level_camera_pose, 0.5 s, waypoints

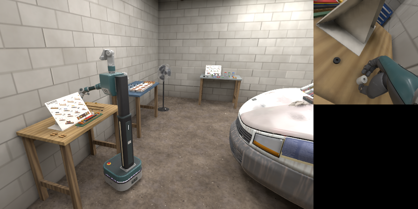R -962 738 1973, 1 100 -1, -31 -1 -95, 29, tips 15 25 125, 24 69 126, 6 69 126, -10 40 66, -21 39 60. Base. Camera 768, 0 33 94, 100 0 0
R259685743501600499469499405029t500500500i500500500m500500500r500500500l500500500 B500500500

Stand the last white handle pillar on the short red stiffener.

R259685743501600499469499405017t500506500i500493500m500494500
